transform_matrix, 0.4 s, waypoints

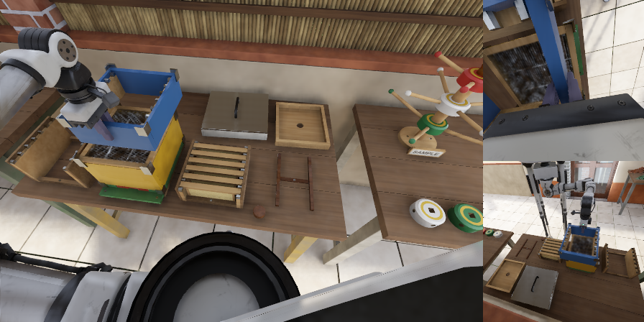R 714 220 283, 0 0 -100, -92 39 0, 16. Base. Head -15 54. Camera 241 -18 709, 56 -15 -81, -26 -97 0
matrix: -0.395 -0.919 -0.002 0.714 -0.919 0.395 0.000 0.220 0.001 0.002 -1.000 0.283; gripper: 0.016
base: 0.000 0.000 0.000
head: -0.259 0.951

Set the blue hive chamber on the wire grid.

matrix: -0.387 -0.922 0.009 0.707 -0.922 0.387 0.006 0.235 -0.009 -0.006 -1.000 0.282; gripper: 0.000
